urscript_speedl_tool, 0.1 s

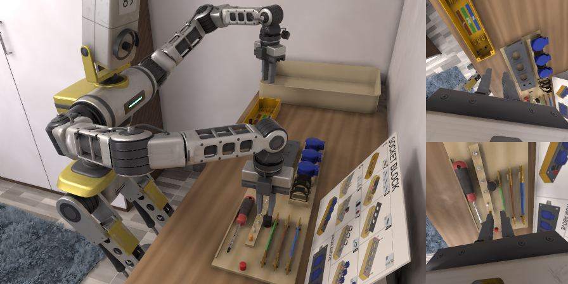R 107 594 666, -1 100 1, 94 1 -33, 16. L 175 448 1168, 0 100 0, 50 0 -87, 24. Base. Camera 707, -2 51 86, 100 4 0

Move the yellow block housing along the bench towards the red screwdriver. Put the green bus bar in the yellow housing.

speedl(in_tool([0.012, 0.045, 0.145, -0.01, -0.01, 0.12]), a=5) # right
rq_move(217) # right
speedl(in_tool([0.163, -0.110, 0.166, -0.02, 0.00, -0.85]), a=5) # left
rq_move(199) # left
set_base([0.000, 0.000, 0.00])
